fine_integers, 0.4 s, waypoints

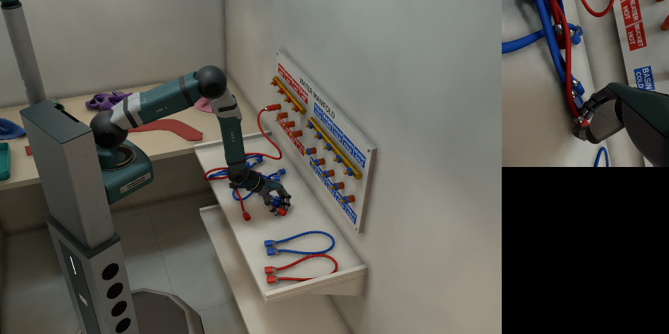R 498 -319 797, 1 -47 -88, 100 -8 6, 24, tips 15 28 124, 21 66 125, 4 66 125. Base. Camera -600 -1247 2046, 58 56 -59, 70 -72 0
49800,-31904,79743,20234,18397,-4506,2357,1536,2760,12412,2098,6603,12523,421,6630,12524,0,0,0

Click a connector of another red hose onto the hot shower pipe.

49816,-31908,79710,20245,18379,-4534,159,1525,5058,12198,2113,5041,12497,445,4711,12331,-2,0,-1
